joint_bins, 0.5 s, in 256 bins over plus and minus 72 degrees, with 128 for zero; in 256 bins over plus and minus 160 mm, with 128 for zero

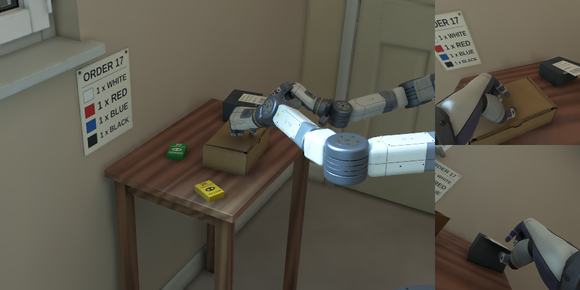R joints 23 54 -44 112 -50 -55 103, 631 -313 81, 89 -13 -44, 42 -15 89, 16, tips 15 25 124, 15 68 125, 7 43 74, -10 40 66, -22 39 60. L joints 87 24 -93 82 61 -35 69, 684 -44 98, 7 -52 -85, -96 18 -19, 15, tips 16 -26 124, 15 -68 125, 7 -44 75, -10 -40 67, -22 -39 60. Torso joints 557. Base. Camera 415 1551 927, 19 -86 -48, -97 -23 2

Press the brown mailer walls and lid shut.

128 128 128 128 128 128 128 39 128 129 128 128 128 128 128 128 128 128 128 128 128 128 128 127 128 128 128 127 129 128 46 126 130 128 128 127 128 128 128 128 128 128 128 128 128 128 128 128 128 128
